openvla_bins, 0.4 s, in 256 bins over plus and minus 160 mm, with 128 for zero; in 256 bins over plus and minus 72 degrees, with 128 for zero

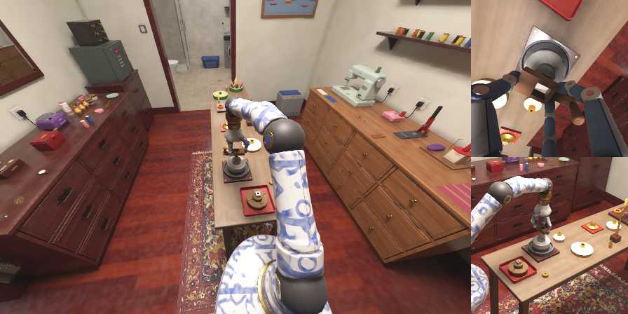R -7 -28 810, -1 71 70, -99 8 -9, 47, tips 0 -58 146, 16 10 145, -16 10 145. Base. Head -1 46. Camera 1508, 0 -71 -70

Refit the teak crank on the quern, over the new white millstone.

126 131 129 131 129 127 58 128 128 128 128 128 128 128 128 128 128 128 128 128 128
